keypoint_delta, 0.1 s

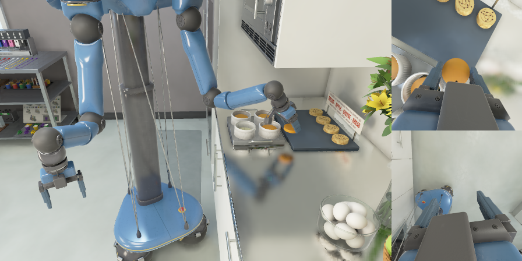R -429 636 669, 0 100 0, -89 0 -46, 94. L 419 589 1059, 53 83 20, 35 0 -94, 66. Base. Camera 680, -1 50 87, 100 1 0

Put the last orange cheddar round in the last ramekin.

R500500500 L450483515495500492510499488 B500500500
